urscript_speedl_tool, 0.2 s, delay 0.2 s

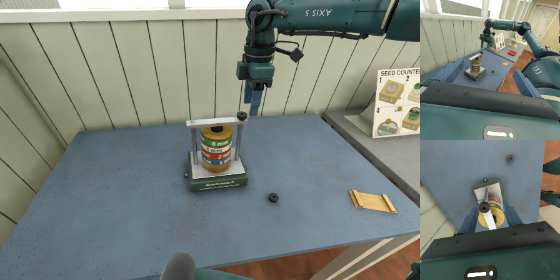R 112 253 451, 0 100 0, 9 0 -100, 55. L -297 56 85, 77 16 61, 62 3 -79, 110. Base. Head -8 40. Camera 547, 0 64 77, 100 0 0

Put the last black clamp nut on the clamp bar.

speedl(in_tool([0.018, 0.037, 0.005, 0.00, 0.00, -0.70]), a=5) # right
rq_move(128) # right
speedl(in_tool([0.000, 0.000, 0.000, 0.00, 0.00, 0.00]), a=5) # left
rq_move(0) # left
set_base([0.000, 0.000, 0.00])
set_head([0.00, 0.00])
